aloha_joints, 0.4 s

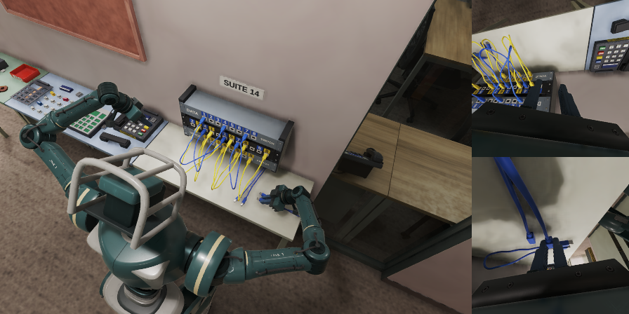R joints 85 61 -108 85 135 -59 -90, 469 -250 794, -4 67 -74, -100 -6 0, 12. L joints 139 70 -104 114 109 -89 22, 414 287 1109, 39 -18 -90, 40 92 -1, 34. Torso joints 308. Base. Camera -128 -345 1929, 54 23 -81, 44 -90 4
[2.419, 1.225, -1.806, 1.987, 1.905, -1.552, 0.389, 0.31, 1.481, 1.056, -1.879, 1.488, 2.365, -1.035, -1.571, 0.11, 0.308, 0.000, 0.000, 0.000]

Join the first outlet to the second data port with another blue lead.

[2.401, 1.054, -1.816, 1.946, 1.980, -1.518, 0.684, 0.31, 1.691, 1.129, -1.873, 1.595, 2.381, -1.126, -1.386, 0.00, 0.308, 0.000, 0.000, 0.000]
